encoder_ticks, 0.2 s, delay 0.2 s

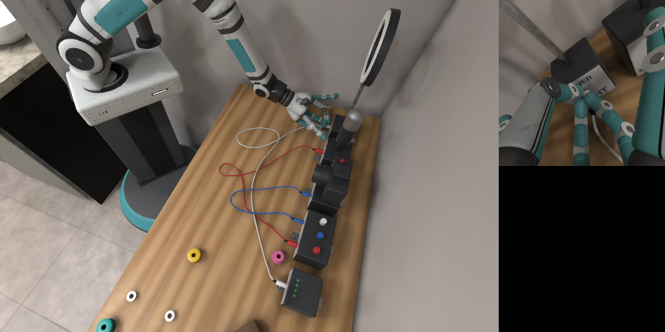R joints -62 51 102 32 -44 165, 490 600 57, 73 57 -38, -30 -23 -93, 5, tips 0 -11 144, 100 -33 139, 7 8 144, -7 8 144, -104 -34 137. Torso joints 661. Camera 868 65 719, -46 27 -85, 51 86 -1
1347,2633,3207,2415,1546,3926,5,0,-11,144,100,-33,139,7,8,144,-7,8,144,-104,-34,137,661

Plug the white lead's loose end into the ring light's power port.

1343,2605,3234,2421,1546,3923,30,0,-23,147,113,-36,129,14,19,146,-13,18,146,-109,-35,133,661
